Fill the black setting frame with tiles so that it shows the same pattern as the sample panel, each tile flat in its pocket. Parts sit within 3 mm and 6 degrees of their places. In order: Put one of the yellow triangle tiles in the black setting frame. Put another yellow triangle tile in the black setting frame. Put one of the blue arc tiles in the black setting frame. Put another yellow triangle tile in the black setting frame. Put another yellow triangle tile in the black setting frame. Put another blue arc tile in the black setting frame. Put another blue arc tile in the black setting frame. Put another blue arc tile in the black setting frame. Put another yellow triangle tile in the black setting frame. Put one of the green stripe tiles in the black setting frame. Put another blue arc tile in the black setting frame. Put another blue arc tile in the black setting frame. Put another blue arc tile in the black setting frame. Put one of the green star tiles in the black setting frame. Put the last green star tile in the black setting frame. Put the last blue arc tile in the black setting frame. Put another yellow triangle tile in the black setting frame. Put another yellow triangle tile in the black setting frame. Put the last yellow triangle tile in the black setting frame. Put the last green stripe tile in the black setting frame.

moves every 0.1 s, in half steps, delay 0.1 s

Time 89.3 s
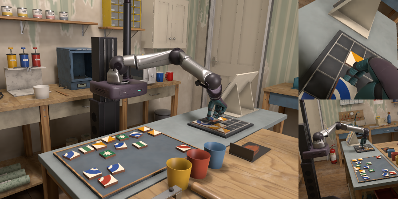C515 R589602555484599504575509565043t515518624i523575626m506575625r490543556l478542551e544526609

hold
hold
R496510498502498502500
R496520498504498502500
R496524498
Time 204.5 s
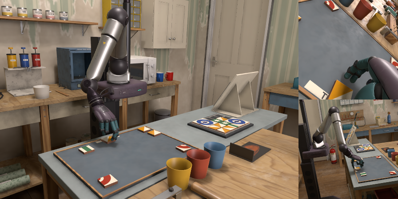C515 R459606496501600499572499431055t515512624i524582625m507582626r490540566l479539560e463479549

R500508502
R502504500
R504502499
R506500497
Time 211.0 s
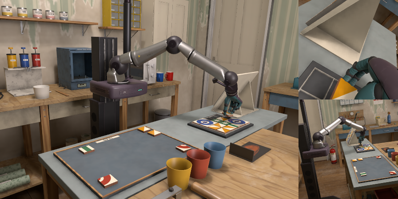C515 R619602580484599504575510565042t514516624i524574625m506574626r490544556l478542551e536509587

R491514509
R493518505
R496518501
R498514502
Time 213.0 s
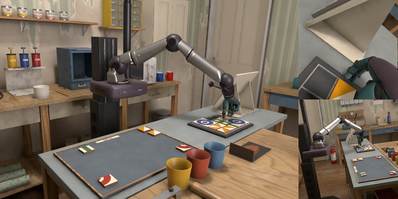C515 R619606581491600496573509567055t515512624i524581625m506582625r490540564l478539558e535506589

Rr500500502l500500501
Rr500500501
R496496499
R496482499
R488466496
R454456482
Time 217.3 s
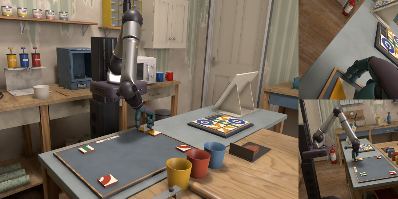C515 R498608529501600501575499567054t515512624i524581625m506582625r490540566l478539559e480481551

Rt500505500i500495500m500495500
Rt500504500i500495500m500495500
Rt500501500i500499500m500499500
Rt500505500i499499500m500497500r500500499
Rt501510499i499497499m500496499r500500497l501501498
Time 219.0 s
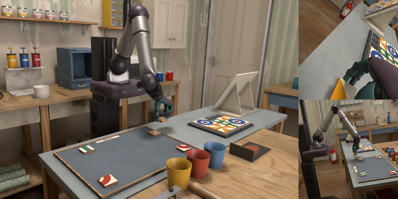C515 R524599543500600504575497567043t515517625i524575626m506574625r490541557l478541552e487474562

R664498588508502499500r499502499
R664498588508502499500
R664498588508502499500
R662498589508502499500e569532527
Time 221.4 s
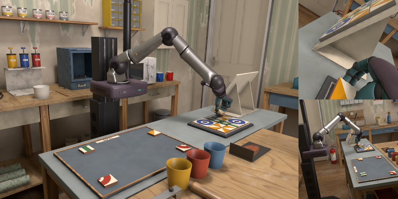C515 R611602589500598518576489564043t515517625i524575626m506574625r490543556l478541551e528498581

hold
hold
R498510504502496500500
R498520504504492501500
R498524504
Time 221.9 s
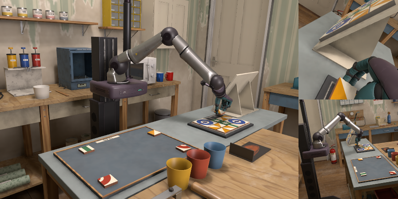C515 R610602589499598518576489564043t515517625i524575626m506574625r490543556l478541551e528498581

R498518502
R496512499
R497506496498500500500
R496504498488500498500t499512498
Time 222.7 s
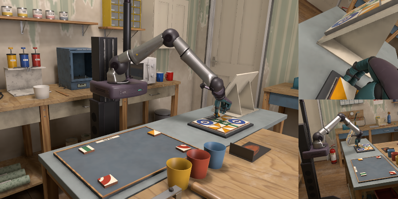C515 R610607590499599511574493567043t515516625i524575626m506574626r490543556l478541551e530499583

R498498500t500495500i500505500m500505500
Rt500494500i500506500m500507500r500498504l500500503
Rt500497500m500505500r500499504l500499503
Rt500500499m500502500r500498507l501498506
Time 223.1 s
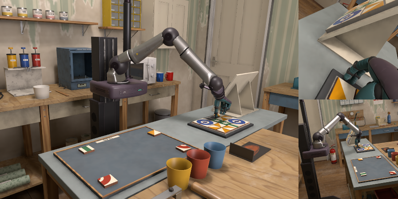C515 R610607589500600508574495567053t515511625i524580626m506580626r490542557l478541552e529498584

Rt500501500r500500504l501499503
Rt500501500r500500503l500500503
Rr500500502l500500502
Rr500500502
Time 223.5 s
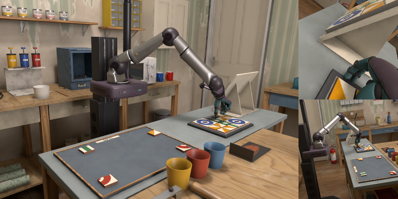C515 R610607589500600508574495567056t515511624i524582626m506582626r490541563l478540557e530498584

Rr500500502
Rl501500501
Rr500499501
R498496500r500499501
R496482499
R490466497500502500500
R465454477500508500500
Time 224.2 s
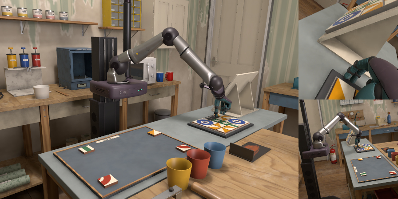C515 R610606589500600508574495567055t515512624i524582626m506582626r490540566l479540559e529498585

R431452455500518500500
R394464428498532500500l500499501e427422471
R368478411498544500500e412420461
R355490401498556500500e405426456
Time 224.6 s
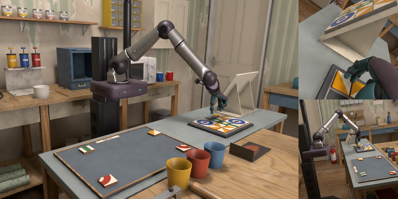C515 R600600582501600507581495559055t515512624i524582626m506582626r490540566l479539560e523489583

R350496398496564501500e402432459
R349498400496570501500
R351500402496572501500
R355500405498572504500
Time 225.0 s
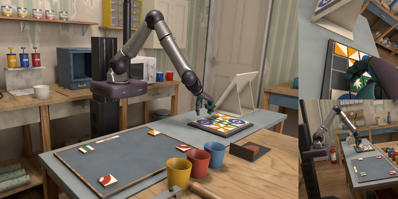C515 R578599566503600505596495528055t515512624i524582626m506582626r490540566l479539560e507478576

R357500405498572504500
R359500407498574504500
R359500407498574504500
R357500405498574504500
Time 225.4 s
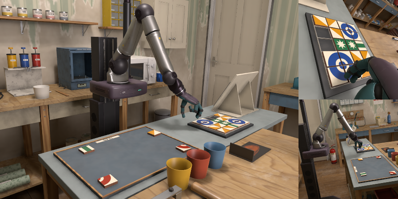C515 R556599551504600502599496489055t515512624i524582626m506582626r490540566l479539560e494471573

R355500401498574504500
R352500398498572504500e480486512
R350500396498568504500e482492502
R352506398498560504500e482500486
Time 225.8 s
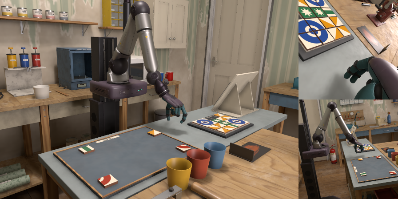C515 R534599535502600500588498452055t515512624i524582626m506582626r490540566l479539560e489468575

R361512404498550502500e484510468
R389522423500536502500
R422526448500524502500
R455522472
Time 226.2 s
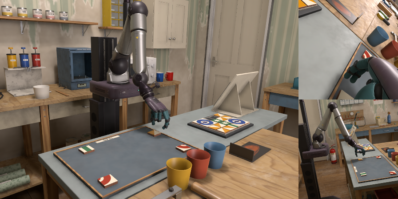C515 R514601520501600499572499431055t515512624i524582626m506582626r490540566l479539560e486468571

R477512487
hold
hold
hold
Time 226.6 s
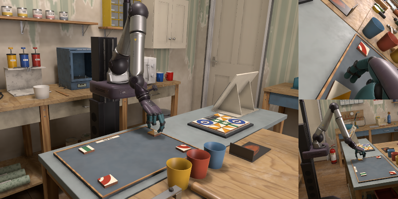C515 R510604517501600499569499428055t515512624i524582626m506582626r490540566l479539560e487470567

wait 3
R500500502
hold
hold
R500498502
hold
hold
R498512502
R496524503t500501500m500499500
R496532503t500506500i500498500m500497500r500500499l500501499
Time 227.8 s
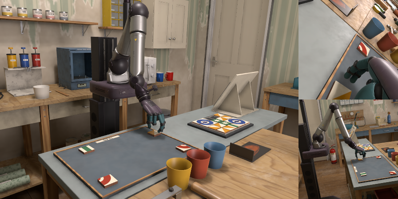C515 R510604518501600499569499428055t515512624i524582626m506582626r490540566l479539560e487471567

R496530501t500505500i500496500m500495500r501500500
Rt500505500i500493500m500494500r500500501
R498510502t500504500m500494500r500500501l501500501
Rt500499500i500494500m500495500
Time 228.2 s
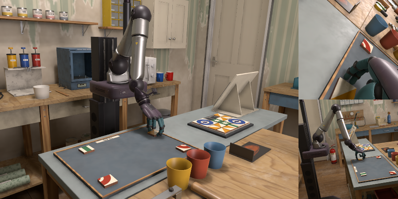C515 R510609518501600499569499428046t515516624i524578626m506577626r490540566l478539559e491474564

Rt500503499i500499499m500498499r500500499
R498502502t500508499i499498499m500497499r500500497l500500498
Rt501513498i499496499m500496498
Rr500500497l501500497
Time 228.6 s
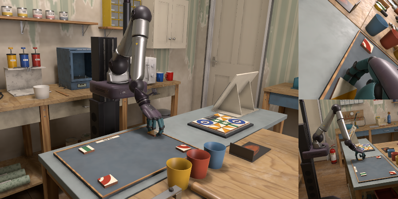C515 R510609518500600499569499428044t515516624i523576625m506575625r490540565l479539559e491474564

R498498502i500495500m500494499r500500497l501500497
R500484502r500500497
R501468504r500500497l500500498
R518450514500494498500i500494499r500500497l500500498
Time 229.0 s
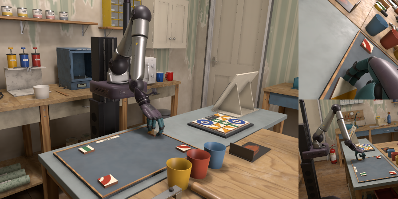C515 R510608518500600499569499428043t515517624i524575626m506575626r490540561l479540555e491474564

R541444529500488498500
R576452552501474496500r500501497l500501498
R607466574501460496500
R626482589501446494500
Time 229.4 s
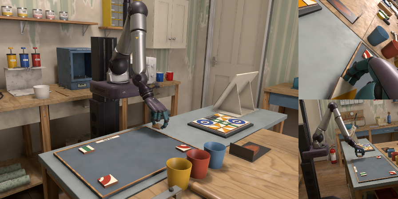C515 R517600523502600500575498434043t515517624i524575625m507575626r491540558l479540553e486468570

R633492594503438494500i499495499r499501499l500501498e519504510
R631496591503434492500
R626498589505432493500
R620498586505432493500r500502499
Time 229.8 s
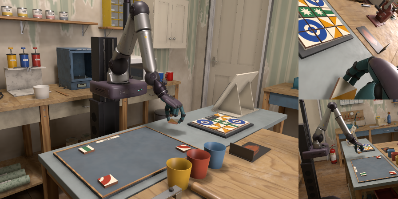C515 R538599537504600502592497461043t515517624i524575625m507575626r490541557l478541551e488468573

R616498583507432493500
R615498581507432493500
R615498579507430495500
R617500579507430495500
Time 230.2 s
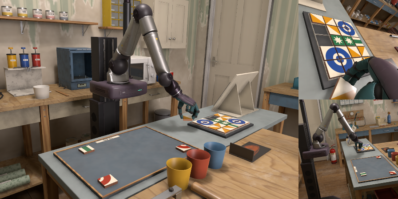C515 R557599550506600507600494497043t515517624i524575625m507575626r490543556l478541551e492471570

R619498582506430497500
R624500586506432497500
R629500591508432497500
R635504596508436497500
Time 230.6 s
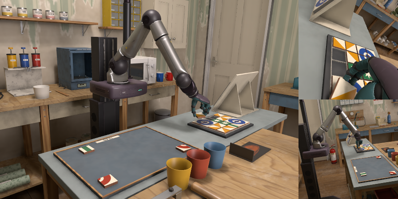C515 R576599564504599512594492534043t515517624i524575625m507575626r490543556l478541551e503478571

R635508594506442499500
R613514581504454499500
R585518561502470500500
R550514537502484498500
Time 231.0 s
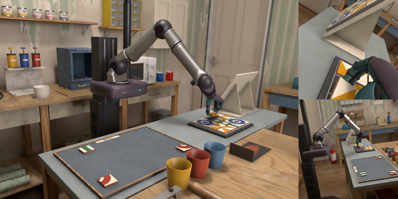C515 R596601578500599517579490560043t515517624i524575625m507575626r490543556l478541551e519489575

hold
hold
hold
hold
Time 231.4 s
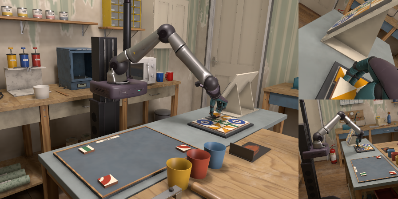C515 R601602581500598517576489564043t515517624i524575625m507575626r490543556l478541551e523494577

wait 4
R496496499
hold
hold
R494500501500496500500
R492504503500494498500
R492510503
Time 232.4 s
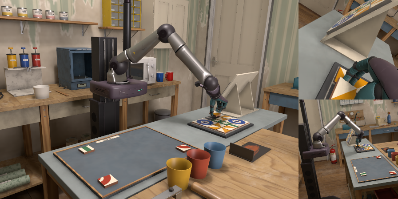C515 R601602581500598518576489564043t515517624i524575625m507575626r490543556l478541551e523494576

R492516501
R494516499
R496514499
R497510496
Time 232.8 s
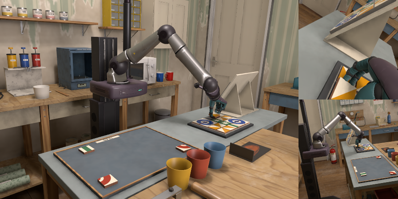C515 R600604581500598518574488566043t515517624i524575625m507575626r490543556l478541551e524495576

R497506494
R495502495493502493500
R494502501485502488500t501509499i500496499m499495498
R494500503485502488500t500503500i500499500m500498500e484480496
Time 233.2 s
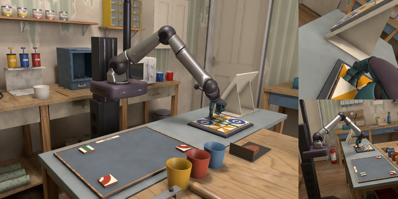C515 R600606581501598517575488566043t515517624i524575625m507575626r490543556l478541551e524496575

R494500503489500493500t500499500i500501500m500501500
Rt500497500i500503500m500503500
Rt500495500i500505500m500505500
Rt500495500i500505500m500507500r500498504l500500503
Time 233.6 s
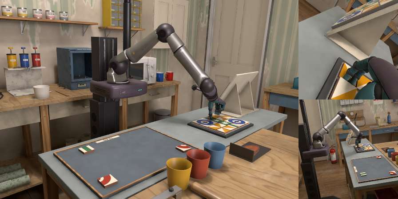C515 R600606581506599511574488566046t515516624i524577625m506577625r490543556l478541551e522494575

Rt500497500m500507500r500499504l500499503
Rt500499500m500507500r500498507l501498506
Rm500501500l500499504
Rm500498500r500500503l500500503
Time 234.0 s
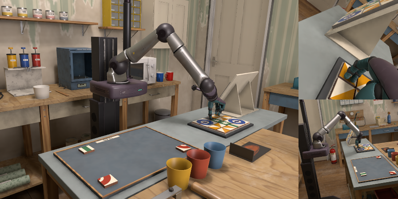C515 R600606581506599510574489566056t515512624i524582625m506584625r490541561l478540554e522493575

Rr500500502l500500502
Rr500500502
Rm500499500
Rr500500501l501500501
Rr500500501
R498496500
R496482499
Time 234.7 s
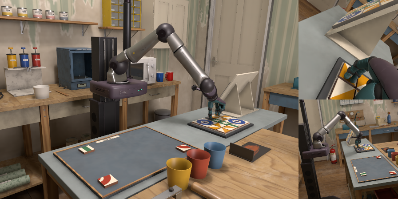C515 R600606581506599510574489566056t515511624i524582625m506582625r490540566l479540559e522493575

R489466495500502500500
R455456472500508500500
R416458445500514500500
R379470418498522500500
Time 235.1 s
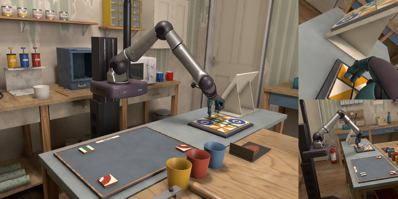C515 R597602579506599510575489565056t515511624i524582625m506582625r490540566l479540559e520490575

R357484405498528500500e412444463
R346492400498534502500e408448460
R342496399498538502500
R340498397498542504500
